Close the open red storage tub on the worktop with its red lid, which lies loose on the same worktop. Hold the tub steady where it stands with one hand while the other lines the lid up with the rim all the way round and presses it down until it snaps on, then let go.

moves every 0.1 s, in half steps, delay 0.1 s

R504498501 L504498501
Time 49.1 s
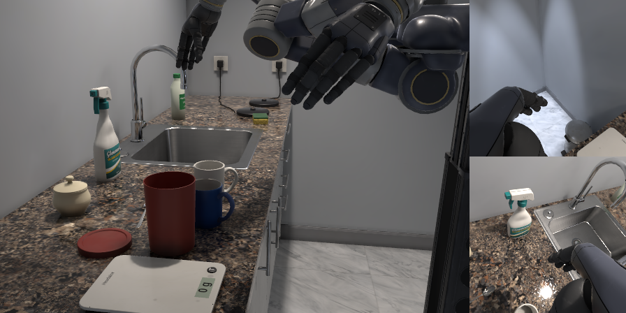C517 R474527533489594467453524585096t515488623i521606624m504606625r487607622l472604602e539503583 L527524405446583515538508592096t515512623i521394624m504394625r487393622l472396602e521507476

Lt500501499i500498499
Lt500508497i500491496m500495498r500498499
Lt499515492i500484491m500490494r500492495l499495497
Lt501520487i500478485m500481487r500485490l499489492
Lt502518486m500481486r500483488l498482484
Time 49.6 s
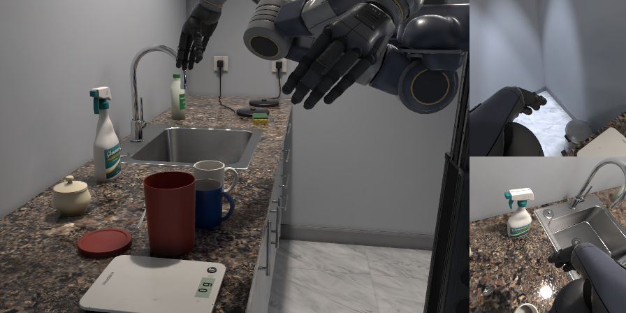C517 R474527533489594467453524585096t515488623i521606624m504606625r487607622l472604602e539503583 L527524405447583515538508592096t515519620i521389622m504389623r487391620l472395602e521507476

Lt499511490i500489489l499486487
Lt499506494m500493494r500492494
Lr500494495l499496495
Lt500500499r500495496l499497496
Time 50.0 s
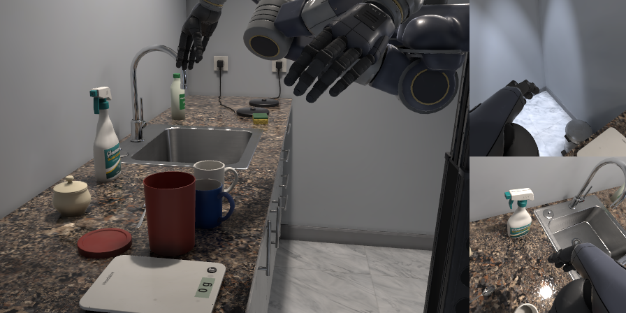C517 R474527533489594467453524585096t515488623i521606624m504606625r487607622l472604602e539503583 L527524405447583515538508592096t515536607i521371608m504371609r487374608l470378587e521507476

Rt500499499i500502499
Rt500492497i500509496m500505498r500503499
Rt498485492i500517490m500512493r500509495l499505497
Rt499480487i500522484m500520486r500516490l499511492
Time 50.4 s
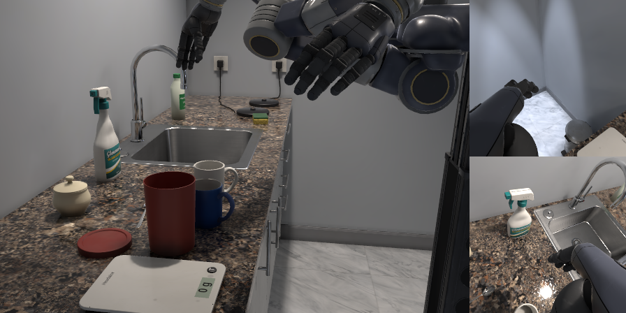C517 R474527533489594467453524585096t515487622i521606624m504607625r487607621l472604602e539503583 L527524405447583515538508592096t515537606i521370607m504370608r487369605l470377585e521507476

Rt500483487i500518486m500515488r500517488l498518484
Rt501489490i500511490m500510491l499514487
Ri500505495m500507495r500507493
Rr500506495l499504495
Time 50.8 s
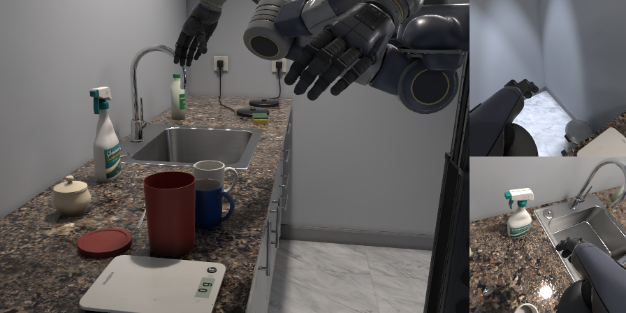C517 R474527533489594467453524585096t514465609i521628609m504626612r487625610l470620589e539503583 L527524405447583515538508592096t515537606i521370607m504370608r487369605l470376585e521507476

Rt500501500i500498501m500501500r500502498l500501499 Lt500499501i500502501m500501501r500501501l500500501
R502504499498498501500t500508507i500487510m500490508r500489509l502491509 L492504508498506499500t500492507i500510508m500509508r500510508l502505506
R500512492495494505500t500512509i500487510m500487510l502490510 L475512516498514499500t500491509i500504503m500503502r500506505l501503504
R500520484492488508500t500511509i500488509m500487509r500488509l501495505 L456522526496522499500t500497503m500501500r500505504l501503504
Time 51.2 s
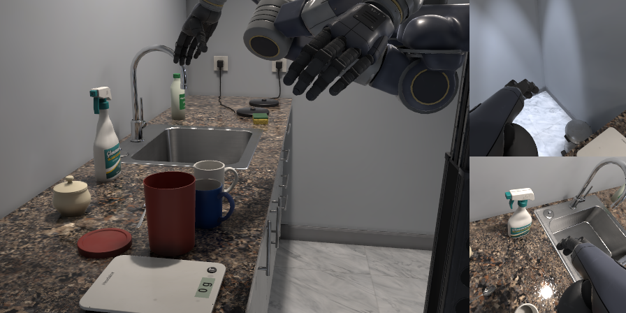C517 R474528533489594466452525584096t515465608i521627610m504628611r487627608l470621588e539503583 L526524406447583516540508591096t515535607i521373609m504371610r487371606l470377586e521507477

R500528475491484510500t500509506i500494504m500494504l500496503 L439530534495528497500i500503502m500504503r500503502l501503503
R499534471489482512500t500503503i500499501m500499500 L430534540495534497500t500499500m500504504r500505504l501504504e513512555
R498536468487480511500t500497498i500497501m500499500l500499501 L427536541494536498500e520496557
R498536468486480513500i500499500m500499501 L429534541494536498500i500504503m500505503e514506543
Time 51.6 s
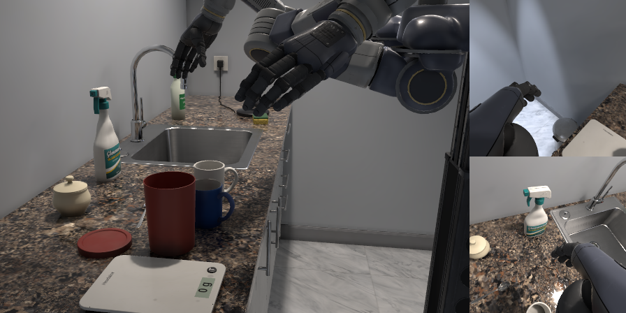C517 R473534527487590459441526577096t515478618i521615619m504616619r487615617l472611598e538509587 L513531413453585523558510581096t515531611i521378613m504377614r487378612l472382592e522511485

R500536467486480513500t500500499 L430534540492534498500t500497502e506522531
R498536467486478513500t500504502 L428536539492534498500i500502502m500503502e504526526
R496536466486478513500i500502499 L428536539495534497500
R496538466486480513500t500503501i500498501m500499500 L428536539495534497500t500498501
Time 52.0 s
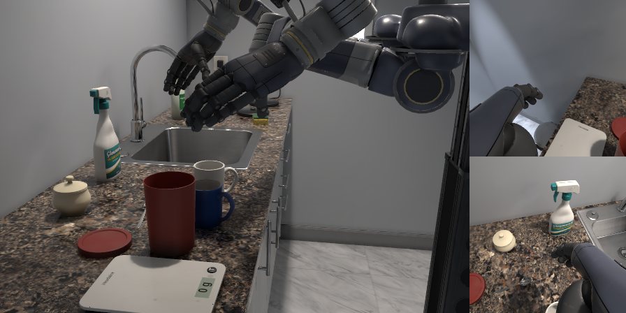C517 R472542519486584448427527563096t515476617i521614619m504615620r487615617l472613596e538517592 L497539422462587531578512561096t515527614i521382616m504381617r487381614l472384593e524514492

R498538467484480512500t500499500i500500501m501500500 L427536541494536498500t500499500i500502501m500501500
R498536467486480513500t500501500i500501500m500499500 L427536541494536498500t500496502i500504502m500502501e498520506
R498536468486480513500i500501500m500501500e503542511 L428534539492534498500t500500501i501500500m500499500e498520501
R498538467486480513500t500501500 L428534539492534498500i500499499m500499500e495520495
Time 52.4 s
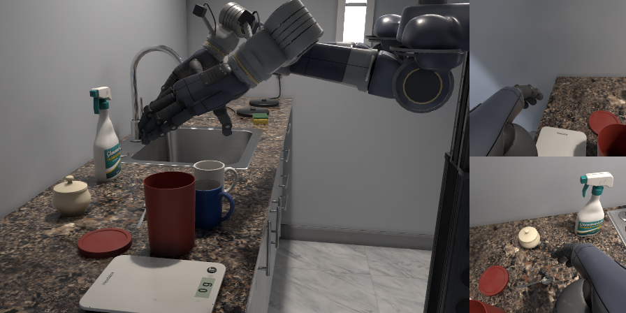C517 R471550511487577437416526548096t515478618i521615619m504615620r487615617l472613596e538528596 L480548431474590536592512537096t515524615i521383617m504382618r487381614l472384594e524519494

R498536467486480513500 L427536541494534498500i500498499
R496536466486480513500 L427534541494534498500
R496538466486480513500 L427536541495536497500
R496538468486480513500 L427536541494536498500
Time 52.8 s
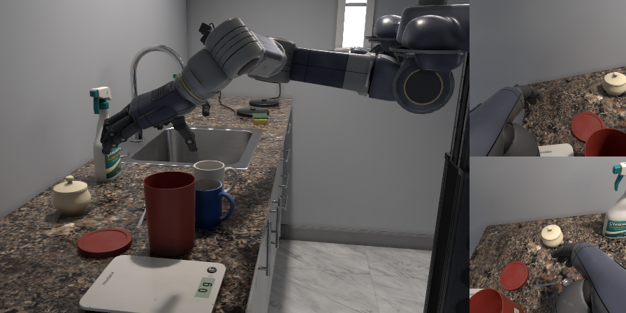C517 R470558503491569428407521531096t515479618i521615619m504616620r487615617l472613596e539538597 L464556440486592537599511510096t515524616i521382617m504381618r487381614l472384594e522524492

R496536468486480513500 L428536539492534498500
R496536466486480513500e506542491 L428536539492534498500
R499538465484480512500e507540489 L425540540494534498500
R496538466486480513500 L432552538494532498500
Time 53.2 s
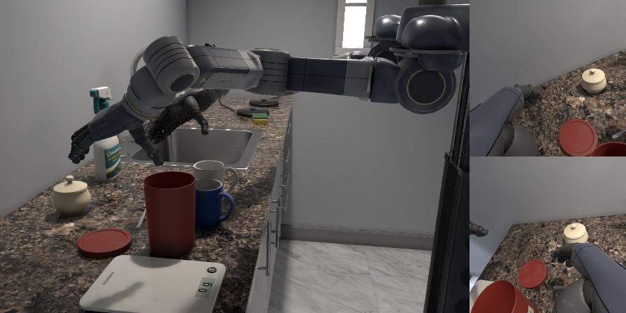C517 R469566495497560420402514514096t515479618i521615619m504616620r487615617l472613596e540548596 L448565449499594534598508482096t515525616i521382617m504381618r487381614l472384594e519528484

R496538466486478513500 L439568534494528498500
R496534466486480513500 L457582524496520499500
R497532470487484511500 L479590511498510501500
R500526475491486510500 L495582503
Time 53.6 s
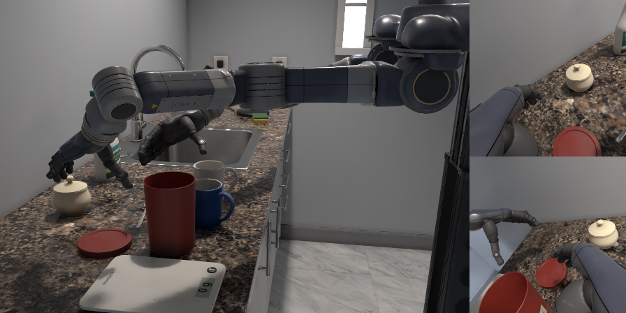C517 R468574487505551414400506498096t515479618i521615619m504616620r487615617l472613596e542557592 L435580457509595530592504461096t515525616i521382617m504381618r487381614l472384594e517535471

R500516484494490507500 L502562499
R502508492495494505500 L504534499
L504512501
L503500503500500500500
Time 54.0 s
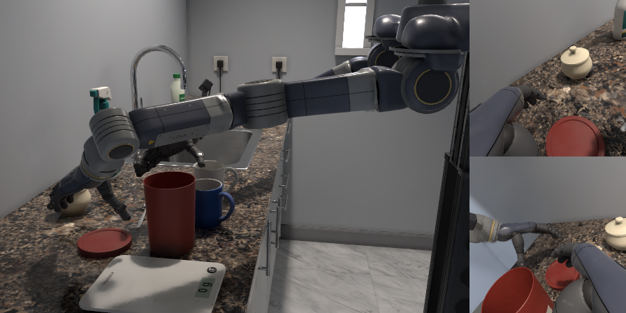C517 R467579483510547412401500489096t515479618i521615619m504616620r487615617l472613596e543563587 L434594457508595530592505460096t515525616i521382617m504381618r487381614l472384594e517542469

R504498501
hold
hold
L504496499
R506496502 L506494502
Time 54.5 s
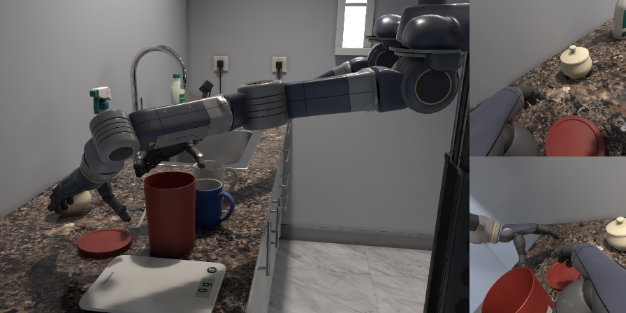C517 R467579483509547412401500489096t515479618i521615619m504616620r487615617l472613596e543564587 L433594457508595530592505460096t515525616i521382617m504381618r487381614l472384594e517542469

R507496504
R505498503 L505496503
hold
hold
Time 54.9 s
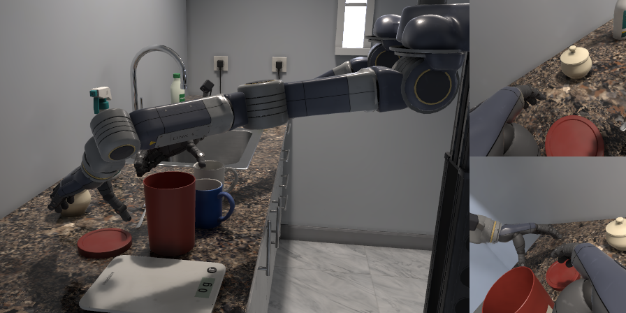C517 R468579483509547412401500489096t515479618i521615619m504616620r487615617l472613596e543564588 L434594457508595530592505460096t515525616i521382617m504381618r487381614l472384594e517542469

L505518512
L507538522
L508550531e506522516
L506554533e507520514
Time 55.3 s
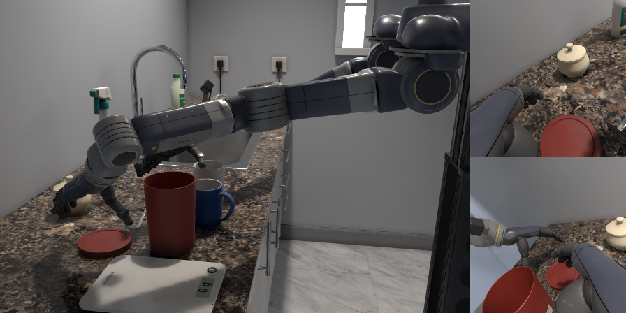C517 R468579483509547412401500489096t515479618i521615619m504616620r487615617l472613596e543564588 L434598459508595530591505460096t515525616i521382617m504381618r487381614l472384594e518544471

L507554529
L506546518
L504536509
L503528503
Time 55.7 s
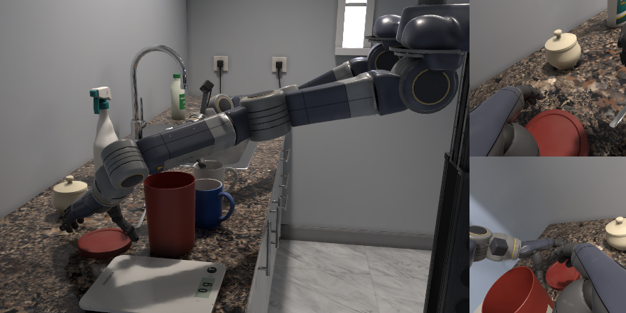C517 R467579483509547412401500489096t515479618i521615619m504616620r487615617l472613596e543564588 L435610465508595530591505460096t515525616i521382617m504381618r487381614l472384594e519549473

L504514501
hold
L504498501
hold
Lt492498501m500502502r499502502
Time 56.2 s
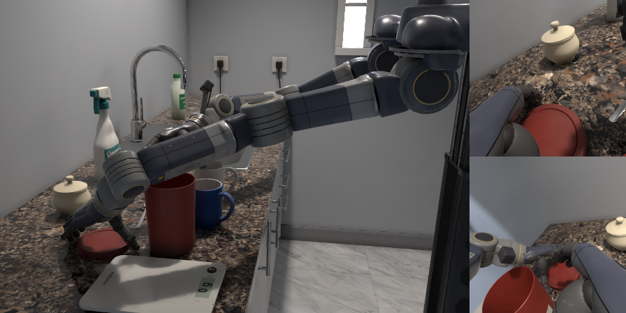C517 R468579483509547412401500489096t515479618i521615619m504616620r487615617l472613596e543564588 L435614465508595530592505460096t515525616i521382617m504381618r487381614l472384594e519551472

Lt493494503m500505502r499505502
Lt493490504r499505502
Lt494492502m500505501r499505502
Lt495490503m500505501r500505502
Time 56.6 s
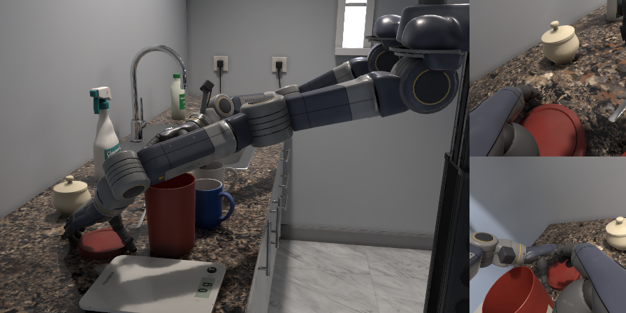C517 R468579483509547412401500489096t515479618i521615619m504616620r487615617l472613596e543564588 L435614465508595530592505460096t509520619i521382617m504386620r486385616l472384594e519551472

Lm500505501r500505502
Lt497493502m500505501r500505502
Lt494495501m500505501r500505502
Lt492496500m500505501r500505502
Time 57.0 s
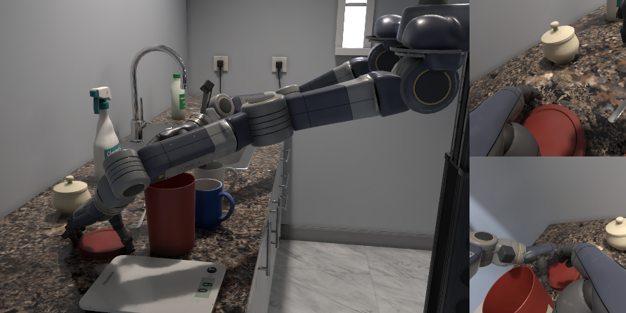C517 R468579483509547412401500489096t515479618i521615619m504616620r487615617l472613596e543564588 L435613465508595530592504460096t506517619i521382617m504391621r486391618l472384594e519551472

Lt492497499m499505501r500505501
Lt494497500m499505501
Lt498497501r499502500
Lt501497501m500503500r499500500
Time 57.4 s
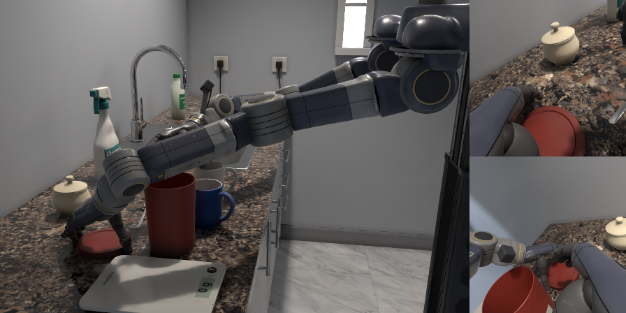C517 R468579483509547412401500489096t515479618i521615619m504616620r487615617l472613596e543564588 L435613465508595530592505460096t500518618i521382617m503394622r487394619l472384594e519551473

hold
L504500499t502496501
L504496499
L504492501
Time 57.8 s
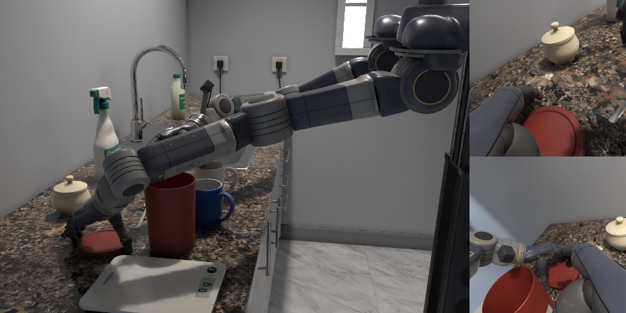C517 R468579483509547412401500489096t515479618i521615619m504616620r487615617l472613596e543564588 L435613465508595530592505460096t502517618i521382617m503394621r486393619l472384594e519551472

L503482503t499497501r500501500
L501460502502494501500t498498500
L502438501500490500500t497497500
L504418501500486500500e499464535
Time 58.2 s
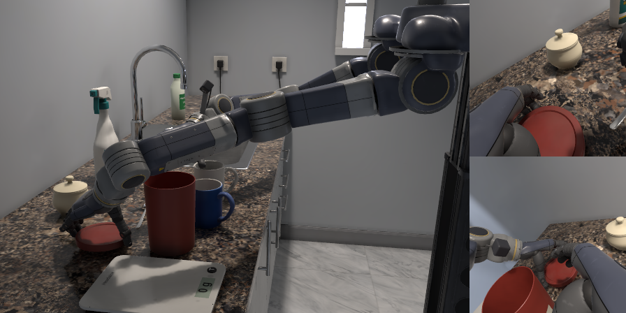C517 R467579483509547412401500489096t515479618i521615619m504616620r487615617l472613596e543564588 L435607465507595531593505463096t501517618i521382617m503394621r486394619l472384594e519549475

L503406503500484500500e499454537
R504498501 L501404502500484500500
L502404501500484500500
L508404500500482500500
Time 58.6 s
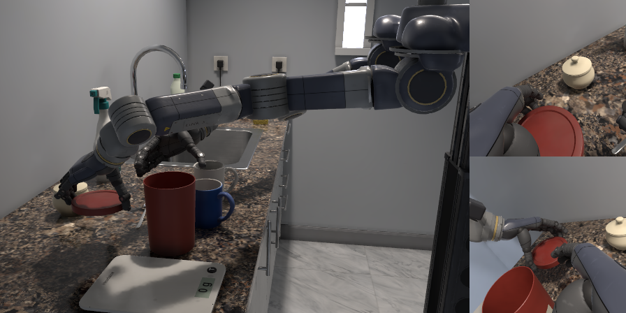C517 R468579483509547412401500489096t515479618i521615619m504616620r487615617l472613596e543564588 L434587465503595531596505474096t500515618i521382617m503393621r486394619l472384594e519540483

R503500497 L518408501500478500500
R506508485 L543424503500476500500e522470557
R508518469 L567444503498474499500e533476573
R509526457502500499500e488498466 L582470503499476498500
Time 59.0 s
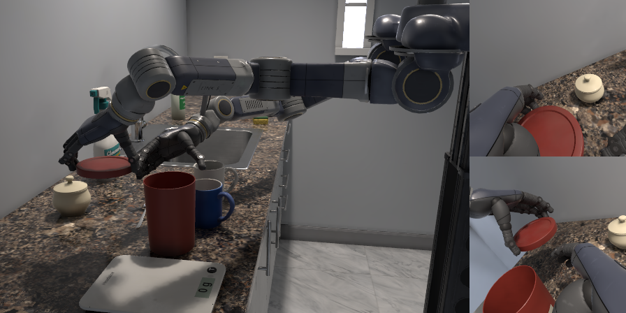C517 R468580480510547412401500489096t515479618i521615619m504616620r487615617l472613596e543564586 L440569465497595531599506491096t500515618i521382617m503393621r486394619l472384594e523533493

R508526453e489498462 L588494502501478498500
R505522458e493500463 L589508500500478500500
R506520462e496504468 L587514500499480498500
R506516469e497504470 L574512503499484498500
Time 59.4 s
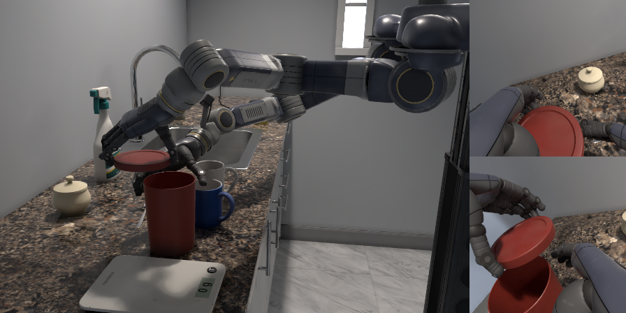C517 R469586471510547413401501489096t515479618i521615619m504616620r487615617l472613596e541564579 L459568465491595530599506510096t500515618i521382617m503393621r486394619l472384594e532533509

R507514473e498502475 L557510503501488498500
R504508485 L531506500
R503502495 L510502501
hold
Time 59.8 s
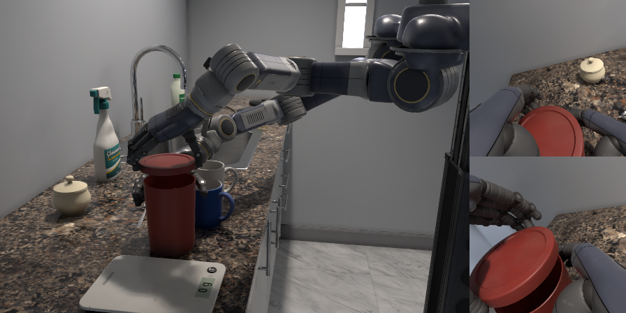C517 R469589466510547413401501489096t515479618i521615619m504616620r487615617l472613596e540564574 L468570465490595530598505517096t500515618i521382617m503393621r486394619l472384594e539535516

hold
hold
hold
R504496501
R504496501
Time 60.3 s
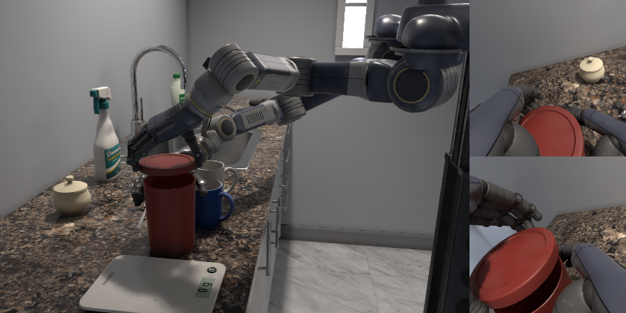C517 R469589466510547413401500489096t515479618i521615619m504616620r487615617l472613596e540564574 L468570465491595530599505516096t500515618i521382617m503393621r486394619l472384594e539535516

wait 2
Rt500501501i501498501m500498502
Rt500506503i501496502m500495501
Rt500509504i501496502m500494501
Rt501505503i500496502m500494502
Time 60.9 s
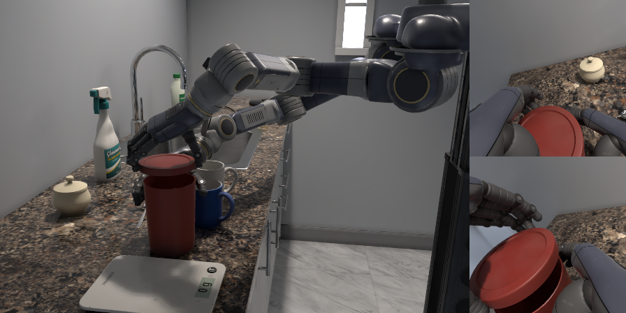C517 R469588466510547413401500489096t515481619i522613620m504614622r487615617l472613596e540564574 L468570465491595530599505516096t500515618i521382617m503393621r486394619l472384594e539535516

Rt501502501i500495501m500496501
Ri499495502m500496502
Rt500500501i500496501m500495501
Rt500502501i500498501
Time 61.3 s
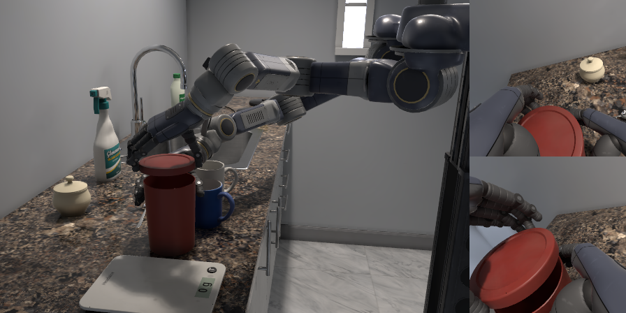C517 R469588466510547413401500489096t516486621i522607622m504607623r487615617l472613596e540564574 L468570465491595530599505516096t500515618i521382617m503393621r486394619l472384594e539535516

Ri500497501m500496501
Rt500504501m500496501
Rt500502501i500497501
Rt500502501i500497501m500496501
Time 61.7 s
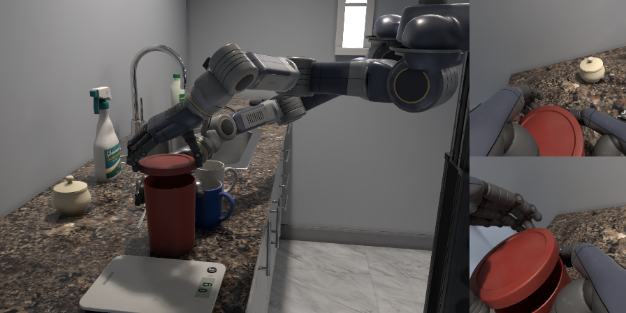C517 R469588466510547413401500489096t516488623i521604624m504602624r487615617l472613596e540564574 L468570465491595530599505516096t500515618i521382617m503393621r486394619l472384594e539535516

Ri500497501
Rt500500499i500497501m500496501 L504502499499500502500
Rt500498499m499496501 L506506500499500504500
Rt501500500i499498501m499496501 L508508500500500506500
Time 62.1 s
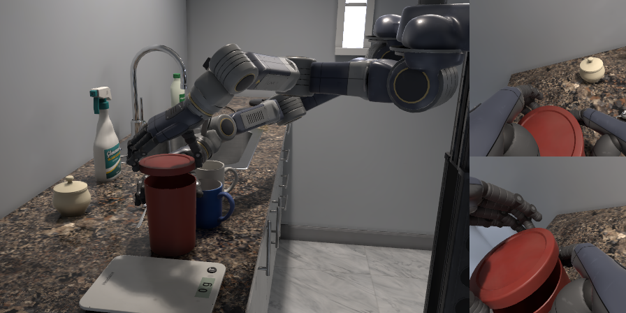C517 R469588466510547413401500489096t516488623i521601625m504600625r487615617l472613596e540564574 L468570465490595530598505516096t500515618i521382617m503393621r486394619l472384594e539535516

Rt501502500i499497501m499496500 L508510502500500506500
R504500501t501503501i500498501 L506508502500500506500
R504502501t501506502i500499500m500499499 L506508500501500504500
L506508500501500504500
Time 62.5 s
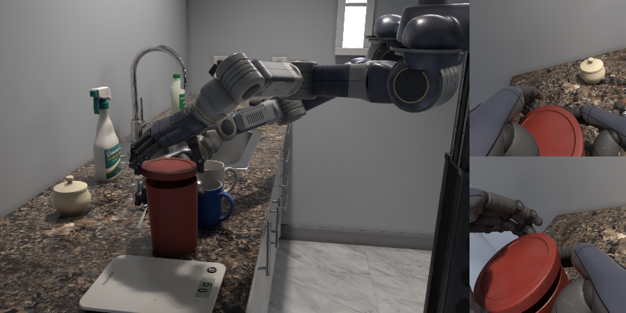C517 R469589466510547413401500489096t516487622i521599626m503597626r487615617l472613596e540564574 L469572465486594530598510517096t500515618i521382617m503393621r486394619l472384594e540537517

R502502501 L506506500501500504500
hold
L502500501
hold
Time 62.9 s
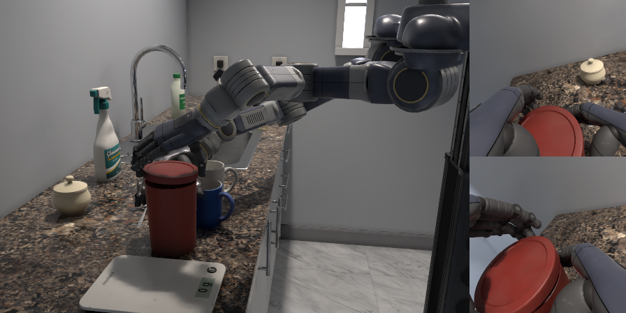C517 R469589466510547412401500489096t518488623i521600625m504598625r487615617l472613596e541565574 L470574465483594531598512517096t500515618i521382617m503393621r486394619l472384594e541538518

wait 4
L502500501
hold
hold
L502498501
hold
L504500501499500502500
L506502500501500504500
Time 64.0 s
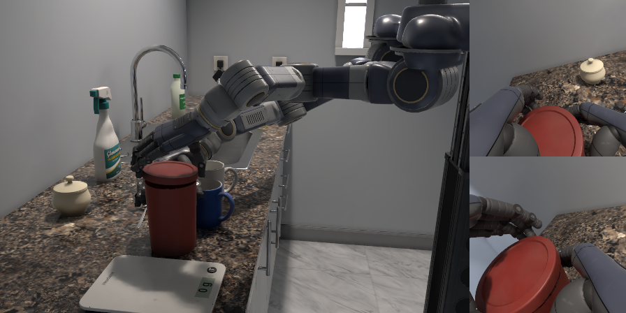C517 R469589466510547413401500489096t518488623i521600625m504598625r487615617l472613596e541565574 L470574465483594531598512517096t500515618i521382617m503393621r486394619l472384594e541538518

L508504500
L506508502
L500508500
L496504499
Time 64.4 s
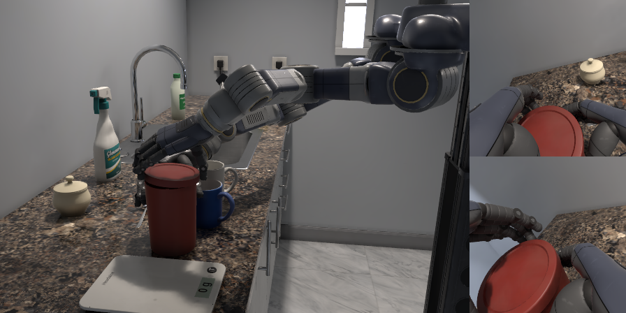C517 R469589466510547413401500489096t518488623i521600625m504599625r487615617l472613596e541565574 L471576465482593531598514517096t500515618i521382617m503393621r486394619l472384594e541540518

L496502499501500498500
L498504499502500492500
L498502499503500488500
L498502499501500490500
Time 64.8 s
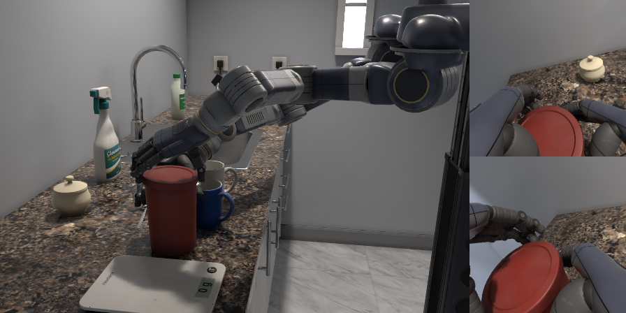C517 R469589466510547413401500489096t518488623i521600625m504599625r487615617l472613596e541565574 L470577465486594532598509517096t500515618i521382617m503393621r486394619l472384594e540540517

L500500500500500494500
hold
hold
hold
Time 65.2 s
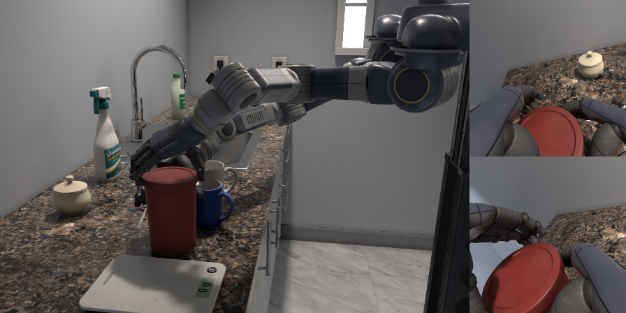C517 R469589466510547413401500489096t518488623i521600625m504599625r487615617l472613596e541565574 L469577465490594532598505517096t500515618i521382617m503393621r486394619l472384594e539539516

L504502501502500499500t515504501i500505503m501492499r501512503l500505504
L504504501
L504504501502500499500i500505503r501506502l500505504
Rt499508502m500500501 L504506501502500499500i500504502l500505504
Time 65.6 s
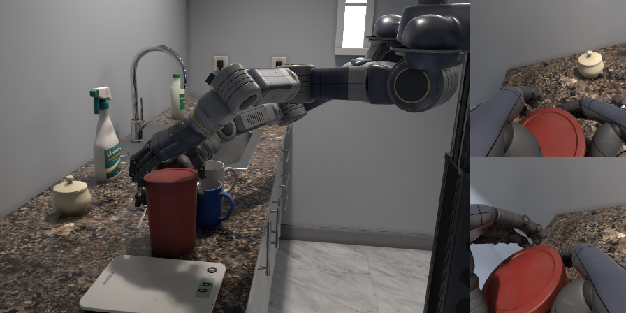C517 R469589466510547413401500489096t518487623i521600625m504598625r487615617l472613596e541565574 L469577465490594533598505517096t513519619i521386619m504386620r486399621l472389597e539539516

Rt499509502i500498501m501499501 L504504501502500499500i500503502l500505504
Rt498510502i500497501 L504502501i500503502
Rt498512502i500495501m501498501 Li500503502r501502501l500506504
Rt497514503i500497501 Li500504503
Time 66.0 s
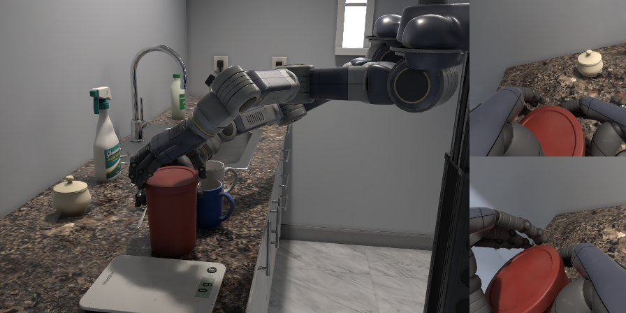C517 R469589466510547413401501489095t518489623i521600625m504599625r487615617l472613596e541565574 L470578465491593534599504517096t515519619i521390622m504385620r487398621l472394601e538539515

Rt497514502m500497500 L503502503i500504502l500504502
Li500505502r500502501l500504502
L504502501i500504502
L504504501t500494502i500502500m500501500r500497501l500497498
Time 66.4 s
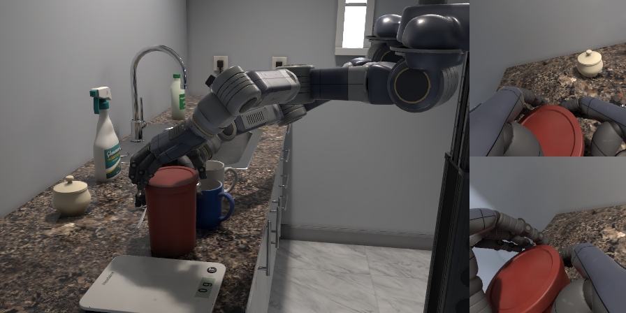C517 R469589466510547413401501489095t517491623i521601625m504600625r487615617l472613596e541565574 L470578465490593534598504517096t515519619i521394624m504385620r487396621l472400604e538539515

L504508501t500479505i500510502m500505501
L504512501t501464506i499518504m500509502l500496498
Rm499497500 L502514499t501462503i499522504m500510502r501506501
Rm499495500 L502520499t501466503i498525506m500508502r501508502
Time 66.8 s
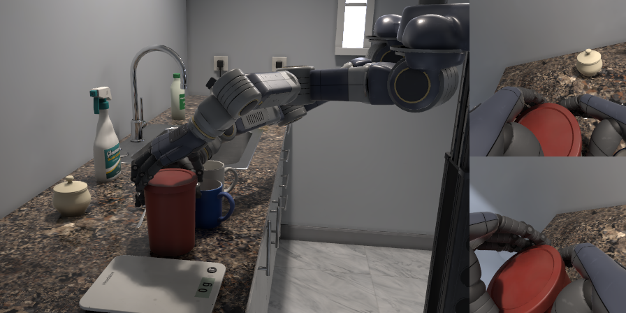C517 R469589466510547413401501489094t517492624i521603625m504601625r487615617l472613596e541565574 L470580465490593534599504517096t516510622i522393623m504391621r487392621l472396602e538540515

Rt497510501 L501526498t500466503i498527506r501509502e499506498
Rt498509501 L501530498t499467502
L502534501t499464502i497524505r500506501l500501500
Rm501494500 L502536501t499463502i497524505
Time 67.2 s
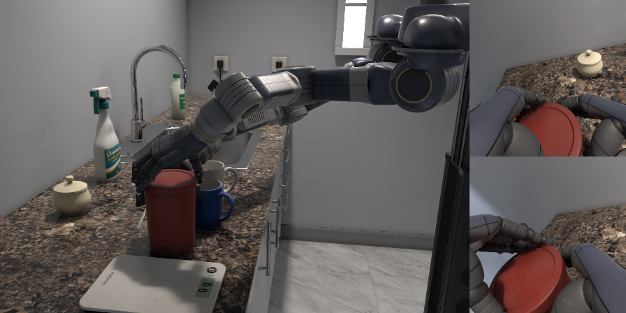C517 R470589466510547413401501489094t517494624i521604624m503602625r487615617l472613596e541565574 L470580465488593535598506517096t518510623i524392623m505392622r488394622l472396602e538540515

hold
hold
L500528500
L498520499r500505501
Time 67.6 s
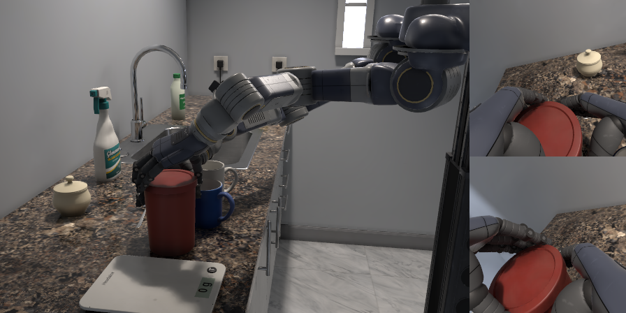C517 R470589466510547413401501489094t517494624i521605624m504603625r487615617l472613596e541565573 L470581465489593535598506516096t520509623i524390623m505390622r487392621l472397602e538541515

R501498498 L498512501
L498508499
hold
L500510500
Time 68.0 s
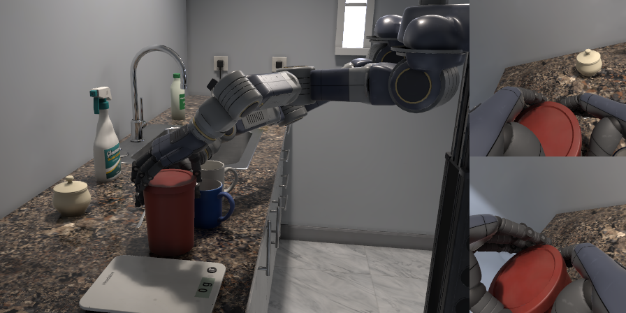C517 R469589466510547412401501489094t517494624i521605624m504603625r487615617l472613596e541565574 L470580465490593535599505516096t520509624i523390623m504389622r487391621l472397602e538540515

R504498499
hold
Rt499506501i500494502m500495500 Lt498473502i498519505m500507501r501504501l501501501
Rt499502500i500498500m500498500 L501504498t499491502i499506503m500502501r500501500l500500501
Rt500499500i500501500m500501500r500501499l500501499 L501500498t500501500i500499500m500499500r500499500l500499499
R504496499t500498500i500502499m500502500r500503498l500502498 L500498500t500502500i500498499m500498499r500498499l500497498
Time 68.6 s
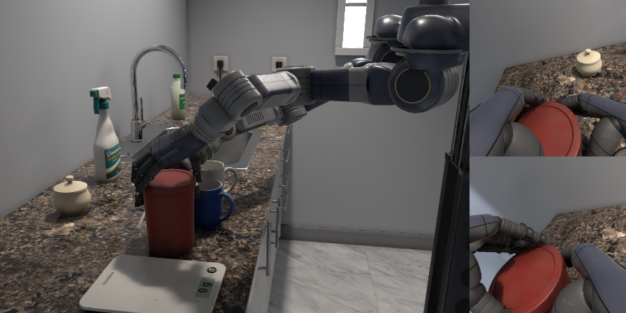C517 R469589466510547413401501489095t517494624i521605624m504603625r487615617l472613596e541565574 L470580465490593535599504516096t519509623i523389622m504389621r487391620l472397603e538540515

Rt500497500i500503498m500503500r500504497l500504497 L502498501t500502500i500497498m500497497r500497498l500498499
R504496499499500502500t500497500i500505497m500505500r500505497l499506495 Lt500501499i500496497m500495496r500495497l499494496
R506496500t499488495i501514489m500511495r500508494l498511489 L502492501t499509496i499490493m500489492r500490493l499488491
R506496500t499482490i501521483m500513493r500511491l498508492 L502478501t500516489i498491493m500487491r501492494l499485488
